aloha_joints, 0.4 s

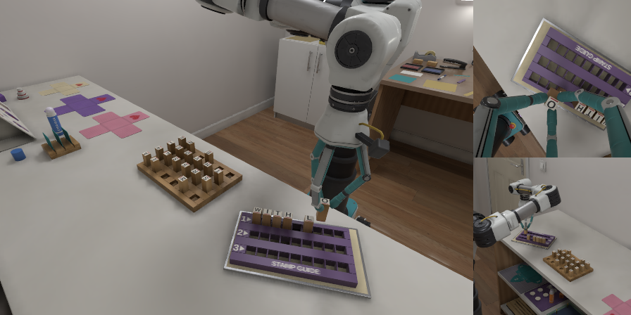R joints 110 9 -102 100 102 -78 153, 532 119 108, 0 1 -100, 43 -90 -1, 17, tips 0 -14 199, 14 8 199, -13 7 199. Torso joints 286. Base. Camera 950 220 477, -66 -51 -56, -61 79 0
[1.916, 0.156, -1.778, 1.754, 1.788, -1.357, 2.677, 0.10, 0.000, -0.014, 0.199, 0.014, 0.008, 0.199, -0.013, 0.007, 0.199, 0.286, 0.000, 0.000, 0.000]

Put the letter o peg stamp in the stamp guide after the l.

[1.872, 0.149, -1.821, 1.747, 1.751, -1.308, 2.662, 0.01, 0.000, -0.011, 0.199, 0.007, 0.006, 0.197, -0.006, 0.005, 0.197, 0.287, 0.000, 0.000, 0.000]
